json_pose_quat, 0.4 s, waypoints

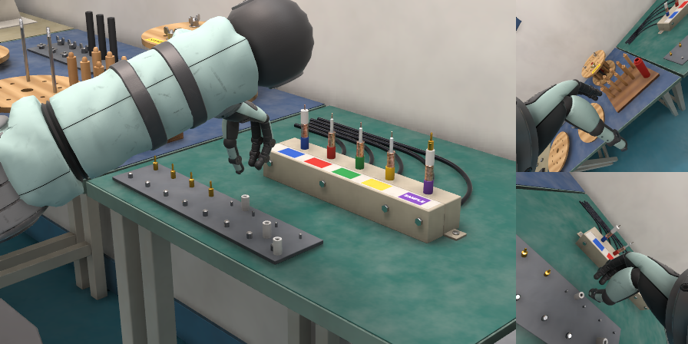R 572 -54 80, 1 0 -100, 100 0 1, 17, tips 13 24 104, 20 54 106, 6 54 105. L 373 466 290, 0 0 -100, -100 0 0, 81, tips 13 10 103, 18 -89 104, 3 -90 105. Base. Camera -185 -946 544, 61 70 -38, 75 -66 -2
{"right": {"position": [0.572, -0.054, 0.080], "rotation": [0.004, 0.707, 0.707, 0.003], "gripper": 0.017, "thumb": [0.013, 0.024, 0.104], "index": [0.020, 0.054, 0.106], "middle": [0.006, 0.054, 0.105]}, "left": {"position": [0.373, 0.466, 0.290], "rotation": [0.002, 0.707, -0.707, 0.000], "gripper": 0.081, "thumb": [0.013, 0.010, 0.103], "index": [0.018, -0.089, 0.104], "middle": [0.003, -0.090, 0.105]}, "base": [0.000, 0.000, 0.000]}

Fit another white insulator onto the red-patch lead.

{"right": {"position": [0.561, -0.057, 0.056], "rotation": [0.001, 0.707, 0.707, 0.000], "index": [0.020, 0.055, 0.105], "middle": [0.006, 0.055, 0.105]}, "left": {"position": [0.373, 0.467, 0.290], "rotation": [0.001, 0.707, -0.707, 0.000]}}
